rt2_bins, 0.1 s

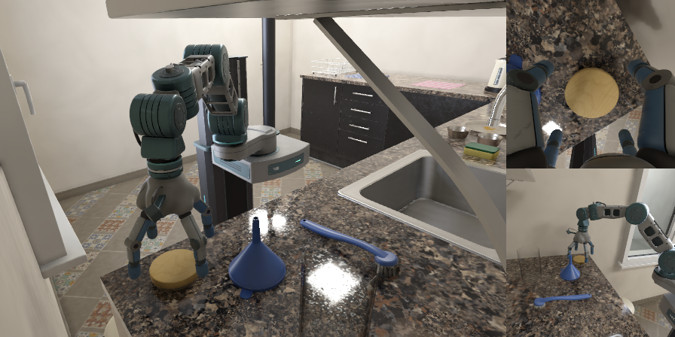R 435 -526 63, 1 -3 -100, -99 -13 0, 148, tips 0 -83 158, 84 0 158, 0 84 158, -84 0 158. Camera 927 -721 450, -71 57 -40, 63 77 -3

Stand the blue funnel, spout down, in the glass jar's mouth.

0 128 133 135 122 128 146 49 128 131 128 125 128 128 128 125 128 131 128 128
